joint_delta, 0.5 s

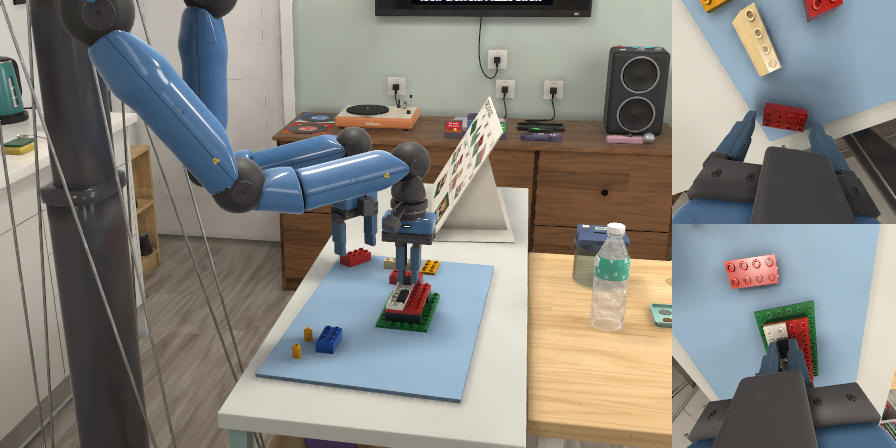R joints -34 28 70 0 -98 -56, 516 74 70, 0 0 -100, 100 0 0, 15. L joints 10 -11 116 0 -105 -44, 363 265 49, 1 0 -100, -56 -83 0, 77. Torso joints 764. Base. Camera 783 -1384 700, -25 91 -33, 96 26 -2

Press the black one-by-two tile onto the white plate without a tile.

R500501493500506498492 B500500500
